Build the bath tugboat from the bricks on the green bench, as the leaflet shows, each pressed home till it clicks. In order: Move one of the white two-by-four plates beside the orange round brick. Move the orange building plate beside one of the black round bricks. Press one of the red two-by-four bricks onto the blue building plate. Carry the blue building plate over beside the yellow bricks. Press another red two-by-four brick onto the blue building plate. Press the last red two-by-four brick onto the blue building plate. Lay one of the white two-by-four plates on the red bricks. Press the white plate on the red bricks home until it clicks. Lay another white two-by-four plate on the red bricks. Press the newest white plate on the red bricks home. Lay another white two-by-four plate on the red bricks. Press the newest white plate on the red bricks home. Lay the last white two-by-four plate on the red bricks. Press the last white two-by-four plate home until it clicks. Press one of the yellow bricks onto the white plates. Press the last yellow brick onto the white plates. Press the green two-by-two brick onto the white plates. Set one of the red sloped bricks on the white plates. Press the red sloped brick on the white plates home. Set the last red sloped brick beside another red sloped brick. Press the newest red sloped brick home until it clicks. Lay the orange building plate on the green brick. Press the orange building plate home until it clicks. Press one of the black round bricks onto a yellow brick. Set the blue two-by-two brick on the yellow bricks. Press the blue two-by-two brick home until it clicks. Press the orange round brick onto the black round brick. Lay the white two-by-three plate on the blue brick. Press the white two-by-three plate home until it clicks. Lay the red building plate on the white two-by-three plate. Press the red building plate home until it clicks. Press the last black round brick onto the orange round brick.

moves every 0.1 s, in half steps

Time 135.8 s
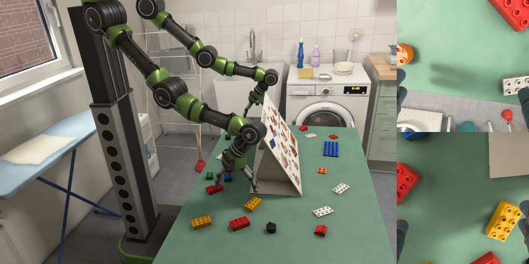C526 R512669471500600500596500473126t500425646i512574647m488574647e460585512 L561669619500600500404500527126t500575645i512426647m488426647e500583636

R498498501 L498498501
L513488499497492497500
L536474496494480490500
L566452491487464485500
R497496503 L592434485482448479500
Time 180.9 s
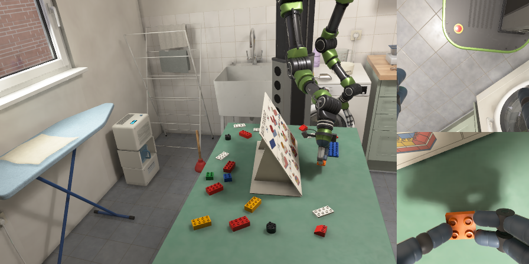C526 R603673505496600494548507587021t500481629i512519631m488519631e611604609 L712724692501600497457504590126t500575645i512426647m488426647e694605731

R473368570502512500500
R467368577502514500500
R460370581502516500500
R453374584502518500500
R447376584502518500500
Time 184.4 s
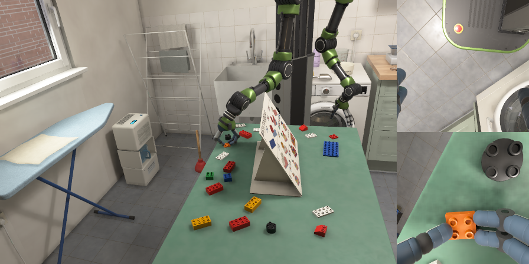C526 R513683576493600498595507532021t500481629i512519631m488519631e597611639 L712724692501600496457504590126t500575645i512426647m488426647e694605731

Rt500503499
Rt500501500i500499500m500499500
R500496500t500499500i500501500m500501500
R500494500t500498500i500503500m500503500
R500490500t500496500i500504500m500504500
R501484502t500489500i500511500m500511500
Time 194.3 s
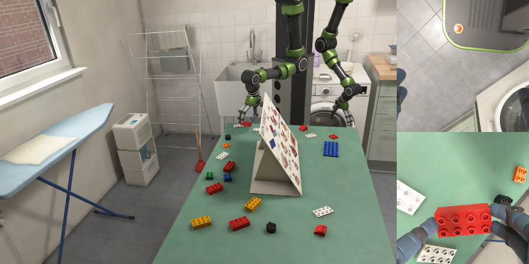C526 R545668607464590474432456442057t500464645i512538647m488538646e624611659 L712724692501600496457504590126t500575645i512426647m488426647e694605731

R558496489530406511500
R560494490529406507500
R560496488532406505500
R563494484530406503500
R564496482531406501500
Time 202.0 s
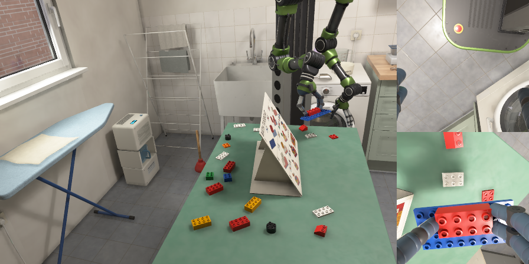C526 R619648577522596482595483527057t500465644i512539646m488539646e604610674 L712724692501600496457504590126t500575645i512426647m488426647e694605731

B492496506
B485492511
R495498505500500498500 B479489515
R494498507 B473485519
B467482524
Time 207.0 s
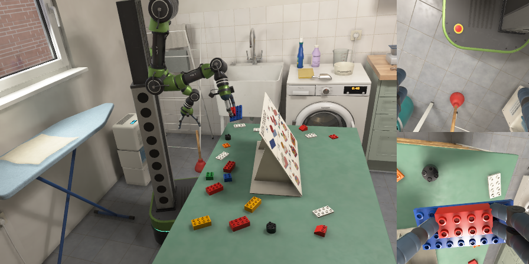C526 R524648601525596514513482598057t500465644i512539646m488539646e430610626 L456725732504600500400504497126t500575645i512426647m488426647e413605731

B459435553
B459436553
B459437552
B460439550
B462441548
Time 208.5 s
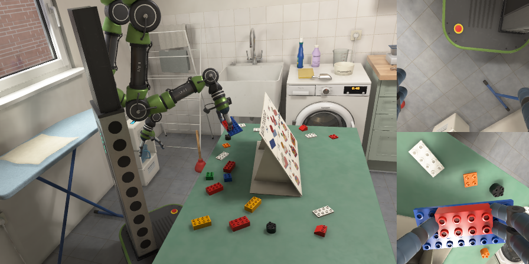C526 R515648563517596523472482594057t500465644i512539646m488539646e419610549 L399724655504600502410504457126t500575645i512426647m488426647e360605637

B495493506
hold
hold
hold
hold
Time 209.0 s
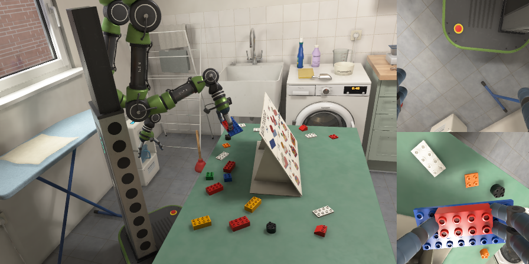C526 R515648563517596523471482594057t500465644i512539646m488539646e419610547 L398725654504600501410504456126t500575645i512426647m488426647e360605635

hold
hold
R507510469503520505500
R512520441505542512500
R509526412508568518500
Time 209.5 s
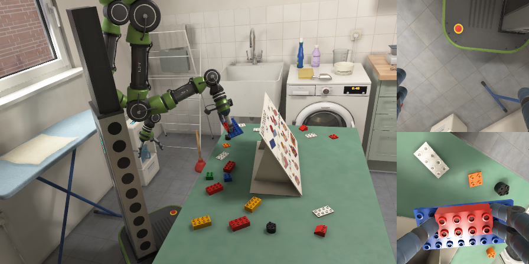C526 R516649559516596523480480596057t500465644i512539646m488539646e420610549 L398724654504600501410504456126t500575645i512426647m488426647e360605635

R499524401509584521500
R488522396510594519500
R481520399510600511500
R476516404507600497500
R474514410505600487500
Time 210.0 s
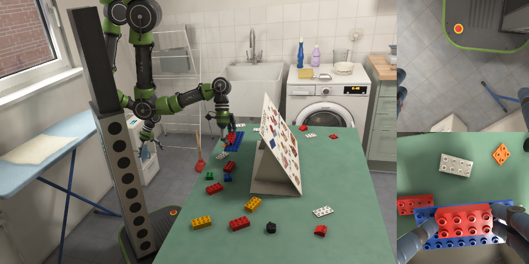C526 R514654538521596519545473585057t500465644i512539646m488539646e426611555 L399724654504600501410504456126t500575645i512426647m488426647e360605635

R475512416505600481500
R475512424507600479500
R479510431509598478500
R480510438514598477500
R483510442516598477500
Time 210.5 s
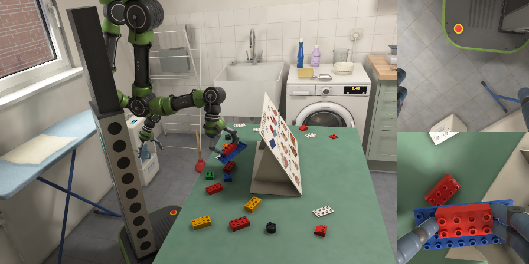C526 R510657522544590501585459533057t500465644i512539646m488539646e423610561 L398725654504600501410504456126t500575645i512426647m488426647e360605635

R484508447520598478500
R485508451524596479500
R484506453527596480500
R486506456531596483500
R488504456532594485500
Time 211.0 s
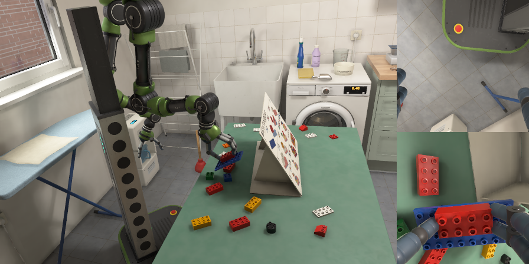C526 R507658511551584482576446464057t500465644i512539646m488539646e424610567 L398724654504600501410504456126t500575645i512426647m488426647e360605635

R490504456536594488500
R490504456536594488500
R490504456538594488500
R488506456539594491500
R487504452542592496500
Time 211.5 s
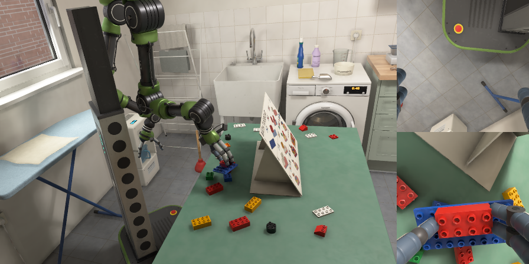C526 R505660501541587472527459413057t500465644i512539646m488539646e431611566 L398724654504600501410504456126t500575645i512426647m488426647e360605635

R488504448545590500500
R486504445548590505500
R487504441549588510500
R485504435550588516500
R484506428549586520500
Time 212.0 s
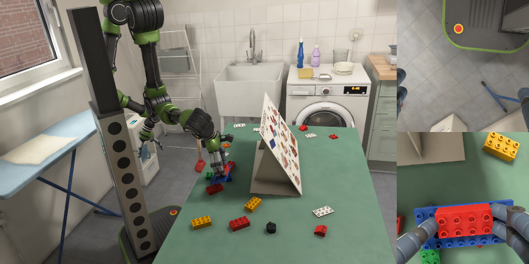C526 R502661490522596483466491406057t500465644i512539646m488539646e440613556 L398724654504600501410504456126t500575645i512426647m488426647e360605635

R481506424547586526500
R480508421541586528500
R479508423528590521500
R478510427513596513500
R476512429500600508500
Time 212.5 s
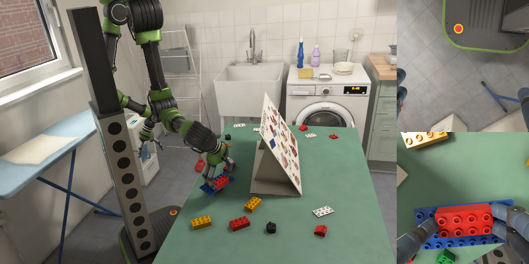C526 R498663473501600503416503446057t500465644i512539646m488539646e448612541 L399724653504600501410504456126t500575645i512426647m488426647e360605635

R475516430494602507500
R476532435493600504500
R481550442493596504500
R486568462493568503500
R492574480
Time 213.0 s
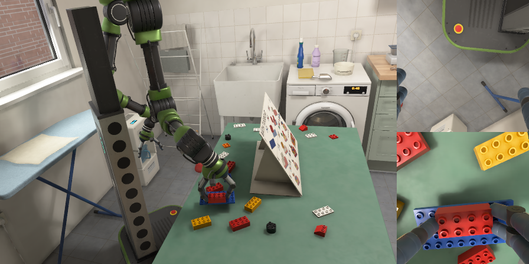C526 R493671460499600501401499513057t500465644i512539646m488539646e446612542 L398724654504600501410504456126t500575645i512426647m488426647e360605635

R497558495496512501500
hold
hold
hold
hold
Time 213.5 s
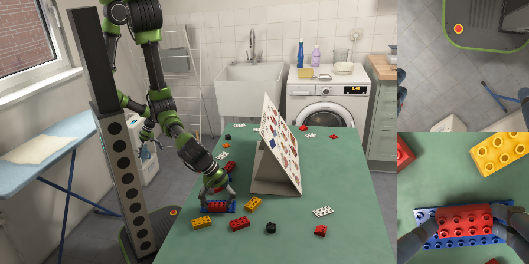C526 R493678459498600500402498518057t500465644i512539646m488539646e446612542 L398725654504600501410504456126t500575645i512426647m488426647e360605635

R500502502500500500500t500520496i500481497m500481498
Rt500507499i500493499m500494499
Rt500499500i500501500m500501500
Rt500498500i500502500m500502500
Rt500497500i500503500m500503500
Rt500496500i500504500m500504500
Rt500489501i500508500m500508500
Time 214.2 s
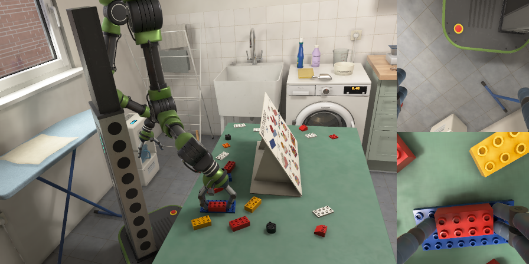C526 R493678459498600500402498519066t500460644i512543646m488543646e446612542 L398724654504600501410504456126t500575645i512426647m488426647e360605635

Ri500509500
Rt500493501i500509500
Ri500502500m500501500
hold
R500498502i500498500
R500496502
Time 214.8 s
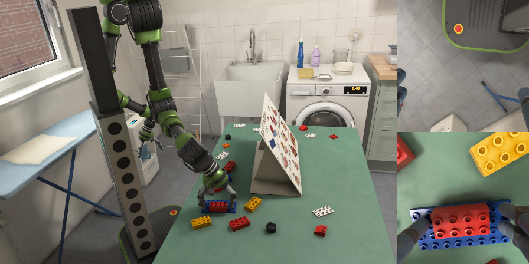C526 R493678459498600500402498518080t500451645i512549646m488549646e446612542 L398724654504600501410504456126t500575645i512426647m488426647e360605635

R500494502
R500492502i500499500
R498486501
R498478501
R498468500
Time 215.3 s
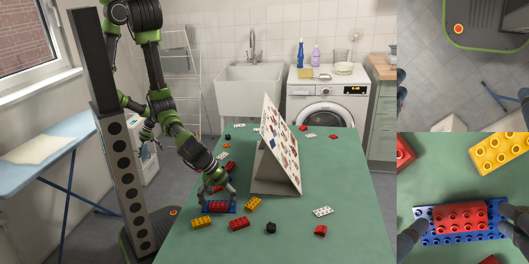C526 R493676459498600500402498518080t500451645i512549646m488549646e446612543 L398724654504600501410504456126t500575645i512426647m488426647e360605635

R499462504500498500500
R499456522500486500500
R499454549500470500500
R497464582500450498500
R495480606502436499500
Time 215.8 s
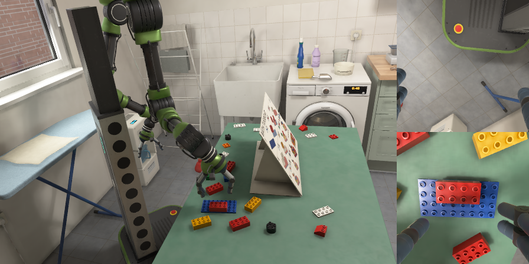C526 R493667468499600499400499500080t500451645i512548646m488549646e445613547 L398724654504600501410504456126t500575645i512426647m488426647e360605635

R494496622502426499500
R492508619502426499500
R494528595502440499500
R495542563502460499500
R499538531502480499500
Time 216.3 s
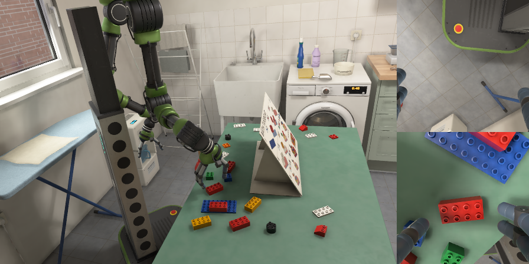C526 R492672488500600500409500457080t500451645i512548646m488549646e440613558 L398725654504600501410504456126t500575645i512426647m488426647e360605635

R499522512
hold
hold
hold
R500512500
R500524498500500502500
